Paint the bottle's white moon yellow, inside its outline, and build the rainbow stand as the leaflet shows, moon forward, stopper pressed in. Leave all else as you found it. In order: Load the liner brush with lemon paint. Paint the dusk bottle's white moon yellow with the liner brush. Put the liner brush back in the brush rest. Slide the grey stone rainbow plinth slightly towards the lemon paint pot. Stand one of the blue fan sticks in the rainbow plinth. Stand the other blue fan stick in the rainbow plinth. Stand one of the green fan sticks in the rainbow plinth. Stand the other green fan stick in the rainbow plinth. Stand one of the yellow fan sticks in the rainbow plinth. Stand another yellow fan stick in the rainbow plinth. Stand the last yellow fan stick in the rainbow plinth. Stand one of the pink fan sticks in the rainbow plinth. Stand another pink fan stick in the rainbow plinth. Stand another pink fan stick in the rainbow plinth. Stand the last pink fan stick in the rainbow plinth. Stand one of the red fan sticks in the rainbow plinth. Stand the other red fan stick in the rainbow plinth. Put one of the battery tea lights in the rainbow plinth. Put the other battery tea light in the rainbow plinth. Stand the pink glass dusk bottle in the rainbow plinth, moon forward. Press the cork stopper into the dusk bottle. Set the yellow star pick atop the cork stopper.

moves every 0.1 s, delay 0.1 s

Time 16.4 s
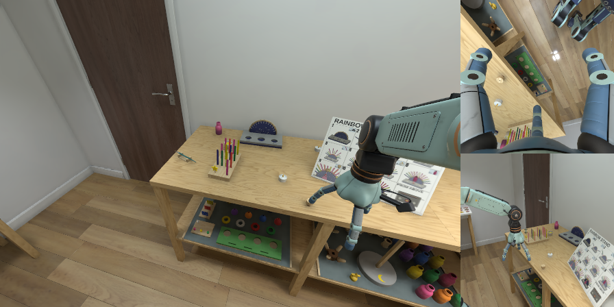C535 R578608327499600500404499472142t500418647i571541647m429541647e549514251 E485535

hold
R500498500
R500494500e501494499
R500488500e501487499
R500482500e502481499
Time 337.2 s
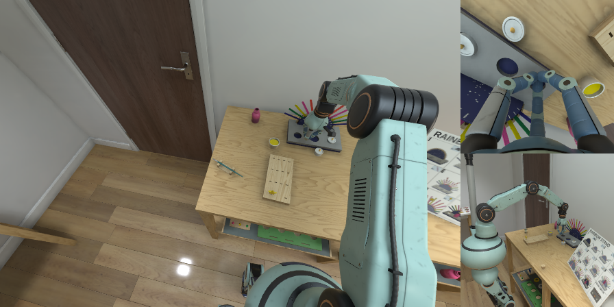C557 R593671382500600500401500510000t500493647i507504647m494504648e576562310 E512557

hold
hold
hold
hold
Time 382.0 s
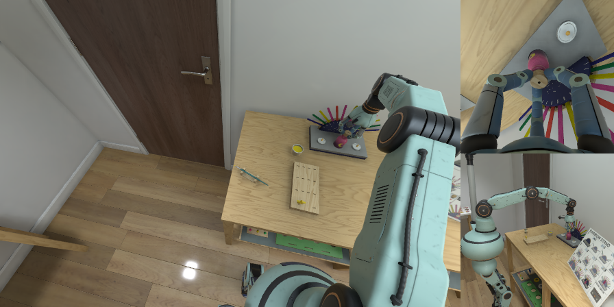C557 R635662380499600501495499600019t500484646i518510646m486508646e597573306 E512557

hold
hold
Rt500515492i479487488m520490488
Rt500504498i495497498m505497498
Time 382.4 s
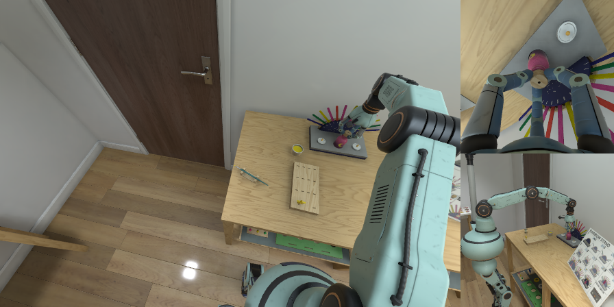C557 R635662380499600501495499600019t500484646i518511646m486508646e597573306 E512557

Rt500499500i501501500m499501500
Rt500497500i503502500m497502500
Rt500493500i505503500m494503500
Rt500489500i508504500m491505500
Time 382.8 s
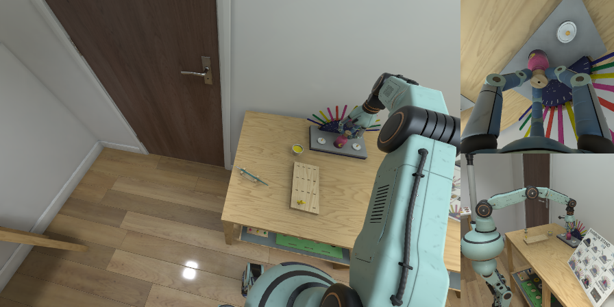C557 R635662380499600501496499600025t500482646i520512646m483510646e597572306 E512557

Ri505503500m493504500
Rt500496500i501500500m497502500
R500498500
R500489500
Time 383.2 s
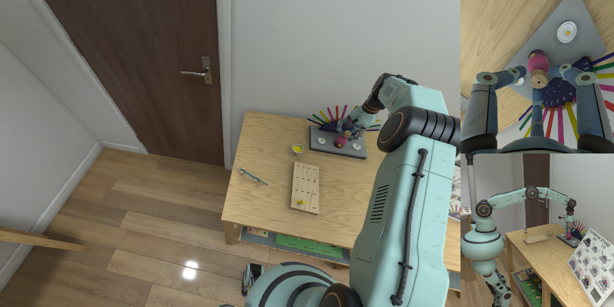C557 R635662380499600501496499600041t500472646i526515646m476514646e597573306 E512557

R498481496t500504500i496498500m504498500
R494481488
R489486478t500504500i496498500m504498500
R484493468t500499500i499500500m501500500
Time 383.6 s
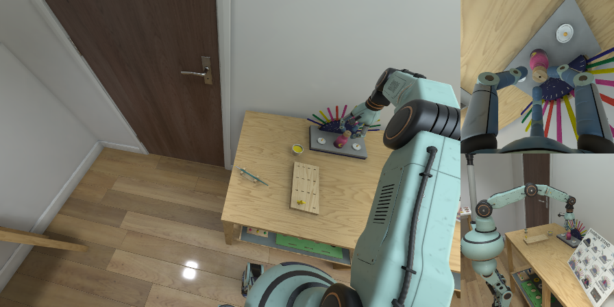C557 R634656378500600501496499600035t500475646i522513646m478512646e596565304 E512557

R481500464t500506498i492496497m508496497
R484505470t500501500i499500500m501499500
R490507481t500506498i492495497m508495497
R496505491t500498502i502501502m497501502
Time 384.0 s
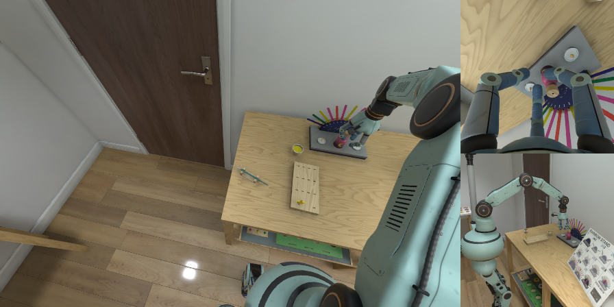C557 R627655365500600502496498600025t500479645i517510645m483510645e592549297 E512557

Rt500501500i498499500m502499500
Rt500498501i504502502m496502502
Ri502501501
Rm497502501
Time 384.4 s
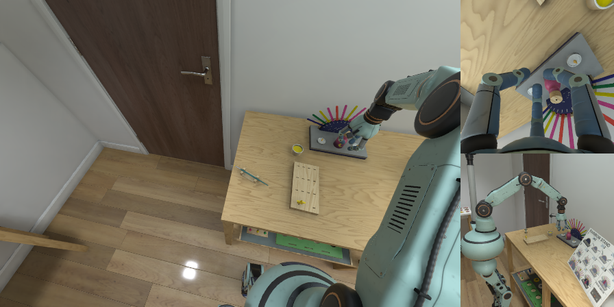C557 R626656362500600501496499600024t500479646i517510646m484509646e592547296 E512557

hold
R499501500
hold
hold
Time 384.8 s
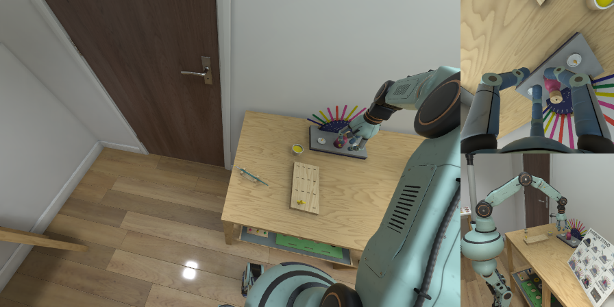C557 R626656362500600501496499600028t500478646i518511646m481511647e592547296 E512557

hold
hold
hold
B500496500
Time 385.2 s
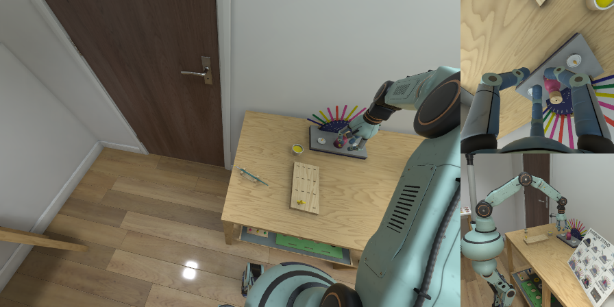C557 R626656362499600501496499600028t500478646i518511646m481511647e592547296 E512557

B499491500
B498486500
B498481500
B497476500
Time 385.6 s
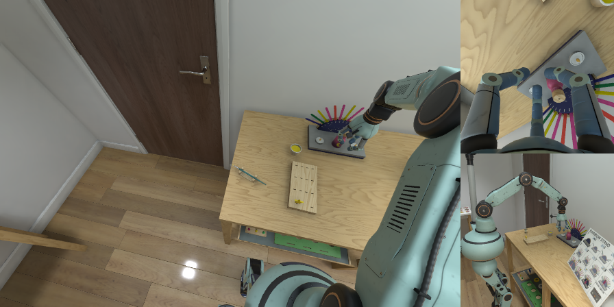C557 R626656362500600501496499600028t500478646i518511646m481511647e592547296 E512557

B497472500
B497468500
B496466500
B496464500
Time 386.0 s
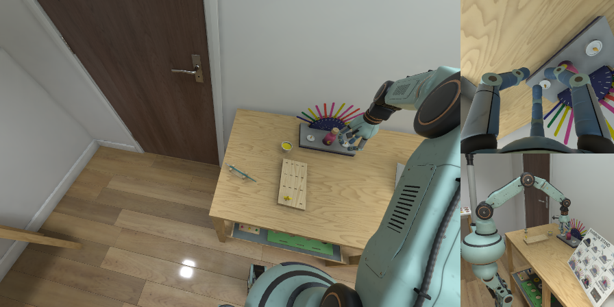C557 R626656362500600501496499600028t500478646i518511646m481511647e592547296 E512557

B496464500
B496463500
B496464500
B496466500
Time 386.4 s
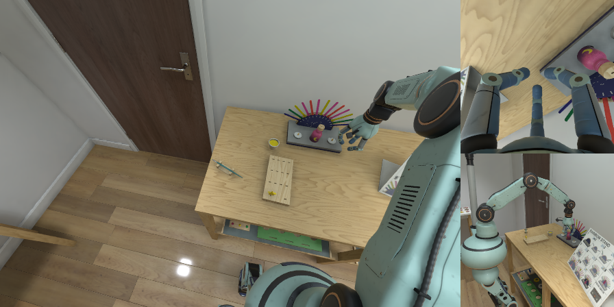C557 R626656362499600501496499600028t500478646i518511646m481511647e593547296 E512557

B496469500
B497472500
B498476500
B498481500
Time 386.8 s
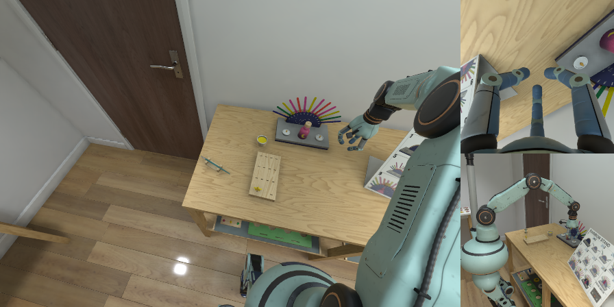C557 R626656362499600501496499600028t500478646i518511646m481511647e593547296 E512557

B498486500
B499490500
hold
hold
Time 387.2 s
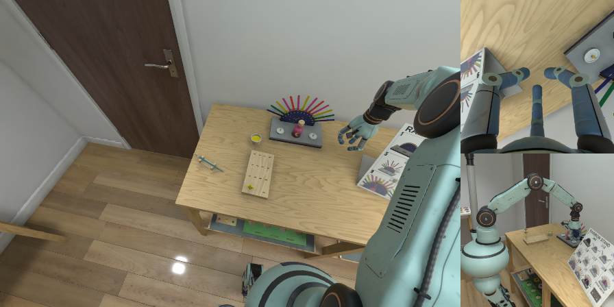C557 R626656362499600501496499600028t500478646i518511646m481511647e592547296 E512557

hold
hold
hold
hold
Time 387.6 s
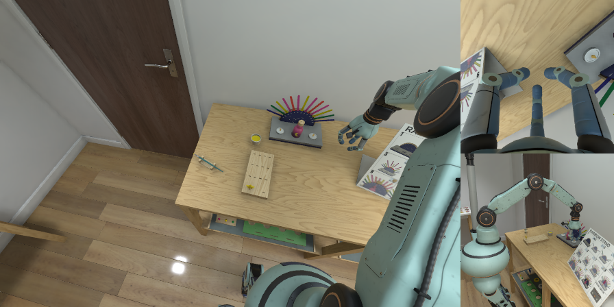C557 R626656362500600501496499600028t500478646i518511646m481511647e592547296 E512557

hold
hold
hold
hold
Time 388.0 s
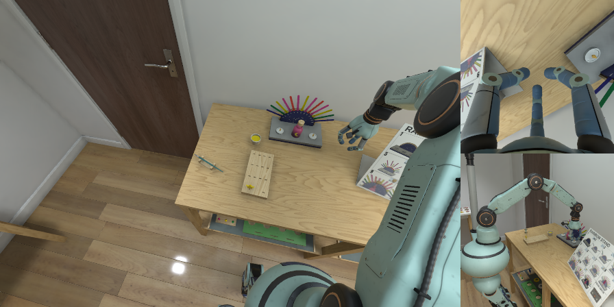C557 R626656362500600501496499600028t500478646i518511646m481511647e592547296 E512557

R489501496500501500500
R476501491500502500500
R462500487500503500500
R451500484500504500500
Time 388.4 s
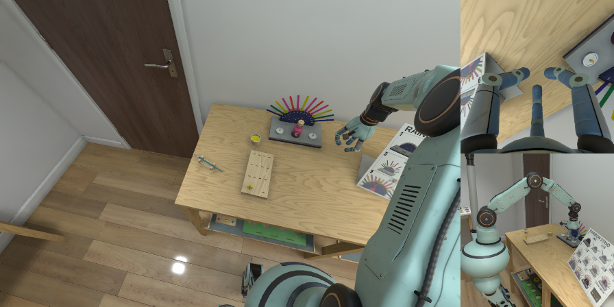C557 R621657360500600501497499600028t500478646i518511646m481511647e589544295 E512557

R445499482500504500500
R443499481500505500500
R444499480499505501500
R444498481499504501500
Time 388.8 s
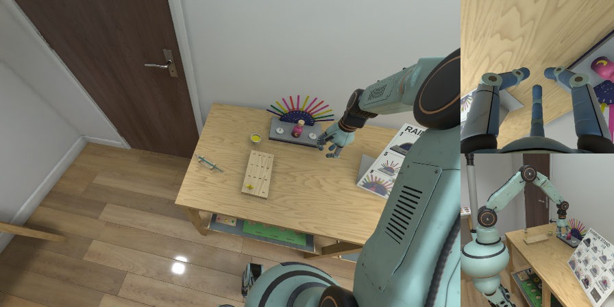C557 R599656353500600501504499600028t500478646i518511646m481511647e578534291 E512557

R443498481499504501500
R443499481500505501500
R444501480500505501500
R444503480499505501500
